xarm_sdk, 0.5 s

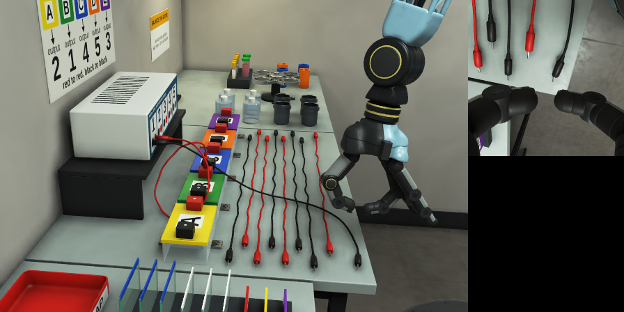R 343 417 105, 7 16 -99, -89 -44 -13, 15, tips 0 -20 158, 30 122 159, 0 18 160, -30 125 157. Base. Camera 214 1235 550, 39 -83 -39, -90 -44 2
arm.set_servo_cartesian([342.9, 417.2, 104.8, -172.3, 6.3, -62.9])
arm.set_gripper_position(85)
arm.move_thumb(0.0, -20.4, 158.1)
arm.move_index(30.3, 122.5, 159.0)
arm.move_middle(0.0, 18.2, 160.1)
arm.move_ring(-30.3, 125.0, 156.7)
base.move(0.0, 0.0, 0.0)

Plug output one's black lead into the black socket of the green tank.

arm.set_servo_cartesian([339.3, 416.8, 61.6, -172.9, 6.3, -68.0])
arm.move_thumb(0.0, -20.7, 158.2)
arm.move_index(30.3, 125.1, 156.4)
arm.move_middle(0.0, 18.7, 160.2)
arm.move_ring(-30.3, 125.0, 156.8)
base.move(-0.1, 0.0, 0.0)
